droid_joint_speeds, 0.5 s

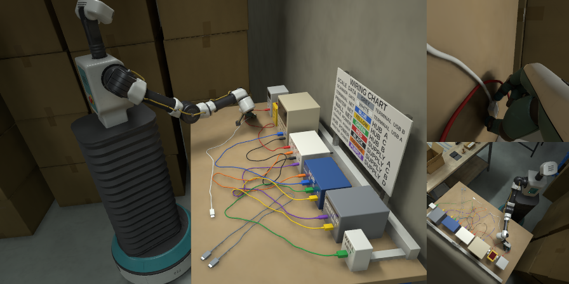R joints 46 7 50 54 -64 -124, 699 -183 852, 72 4 -69, -5 100 0, 15, tips 15 26 124, 15 68 125, 6 44 74, -10 40 66, -21 39 60. Torso joints 370. Base. Camera -283 -1364 1658, 43 73 -53, 82 -56 -10

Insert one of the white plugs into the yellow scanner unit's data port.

[0.00, 0.00, 0.00, 0.00, 0.00, 0.00, 0.97, 0.001, 0.019, 0.002, -0.001, -0.012, 0.000, 0.000, 0.000, 0.000, 0.000, 0.000, 0.000, 0.000, 0.000, 0.000, 0.000, 0.000, 0.000, 0.000]
